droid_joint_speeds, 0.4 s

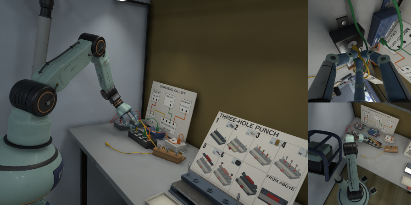R joints -59 47 95 -72 55 127, 401 399 77, 64 -27 -72, 72 -11 69, 8, tips 0 -14 147, 10 6 147, -10 5 146. Torso joints 257. Base. Camera 242 -911 539, 19 95 -23, 98 -18 7

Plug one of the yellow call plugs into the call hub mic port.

[-0.02, 0.01, 0.00, 0.01, 0.01, 0.01, 1.00, 0.000, 0.012, -0.007, -0.014, -0.007, -0.009, 0.015, -0.008, -0.009, 0.000, 0.000, 0.000, 0.000]
